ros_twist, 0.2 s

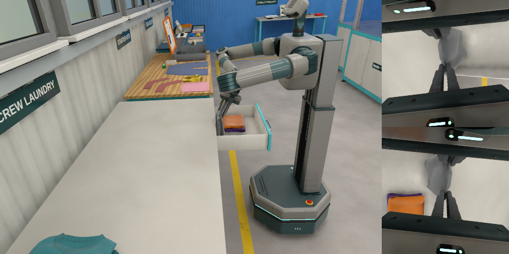R 505 -72 877, 42 6 -91, 91 -4 42, 9. L 505 23 876, 42 -6 -90, -91 -2 -42, 9. Base. Camera 594 1654 1632, 6 -89 -46, -100 -4 -6

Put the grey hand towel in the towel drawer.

right_twist: {linear: {x: -0.072, y: -0.002, z: -0.025}, angular: {x: -0.04, y: -0.02, z: 0.00}}
right_gripper: {position: 0.005}
left_twist: {linear: {x: -0.072, y: 0.000, z: -0.024}, angular: {x: 0.00, y: 0.00, z: 0.00}}
left_gripper: {position: 0.006}
cmd_vel: {linear: {x: 0.000, y: 0.000}, angular: {z: 0.00}}
